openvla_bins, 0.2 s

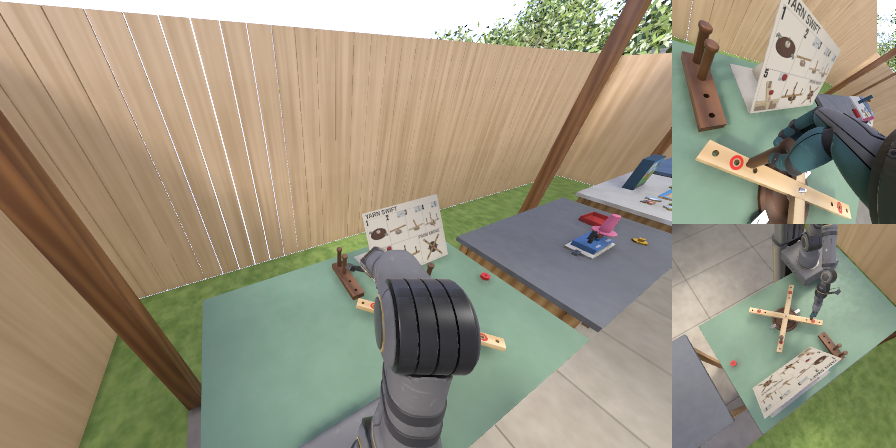R 147 200 727, 0 84 54, 56 -45 69, 10, tips 12 28 104, 18 50 105, 3 51 104. Base. Camera 727, 0 -84 -55

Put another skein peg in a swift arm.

124 128 129 128 128 128 0 128 128 128 128 128 128 128 128 128 128 128 128
